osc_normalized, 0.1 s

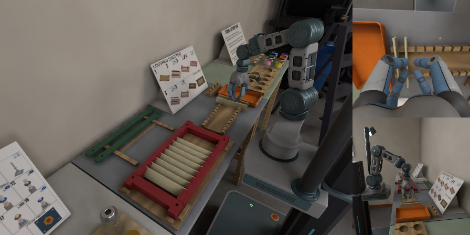R 351 -285 89, 0 3 -100, 70 71 3, 23, tips 0 -21 157, 21 0 157, 0 21 157, -21 0 157. Base. Camera 84 774 696, 43 -68 -59, -84 -54 1

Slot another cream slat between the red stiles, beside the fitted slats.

[-0.001, -0.018, -0.041, -0.007, 0.007, 0.000, 0.70, 0.000, 0.000, 0.000, 0.000, 0.000, 0.000, 0.000, 0.000, 0.000, 0.000, 0.000, 0.000, 0.000, 0.000, 0.000]
